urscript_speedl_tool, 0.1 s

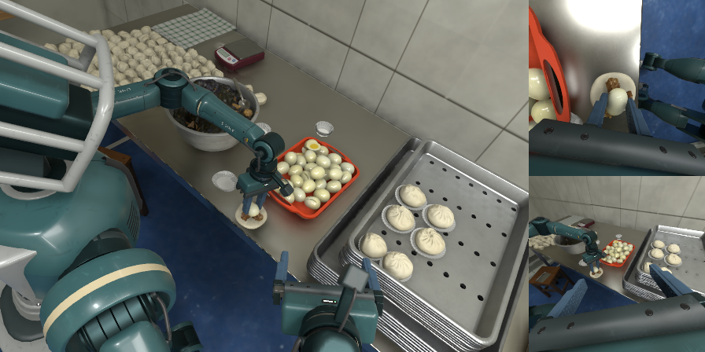R 150 467 232, 18 45 88, 98 -17 -12, 110. L 66 789 553, -9 98 -16, -83 -16 -53, 32. Base. Camera 1651, 10 76 64, 99 -12 0

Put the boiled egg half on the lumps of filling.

speedl(in_tool([0.000, 0.000, 0.000, 0.00, 0.00, 0.00]), a=5) # right
rq_move(0) # right
speedl(in_tool([0.000, -0.001, 0.005, 0.00, 0.00, 0.00]), a=5) # left
rq_move(129) # left
set_base([0.000, 0.000, 0.00])
